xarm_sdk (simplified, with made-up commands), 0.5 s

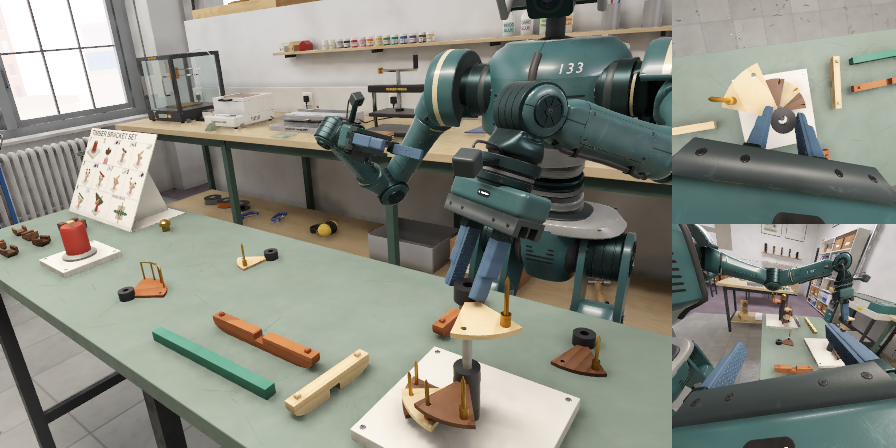R 325 -194 275, 17 98 -7, 92 -13 36, 110. L 660 114 212, 37 -17 -91, -39 -92 2, 32. Base. Camera 1152 349 498, -70 -62 -35, -63 77 -8
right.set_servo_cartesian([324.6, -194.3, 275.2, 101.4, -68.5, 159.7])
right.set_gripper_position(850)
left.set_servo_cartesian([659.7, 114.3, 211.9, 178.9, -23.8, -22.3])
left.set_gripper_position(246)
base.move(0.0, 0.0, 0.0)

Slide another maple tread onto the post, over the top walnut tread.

right.set_servo_cartesian([324.5, -194.2, 275.2, 101.4, -68.5, 159.7])
left.set_servo_cartesian([660.7, 113.9, 167.1, 179.0, -24.0, -22.3])
left.set_gripper_position(161)
base.move(0.0, 0.2, 0.0)
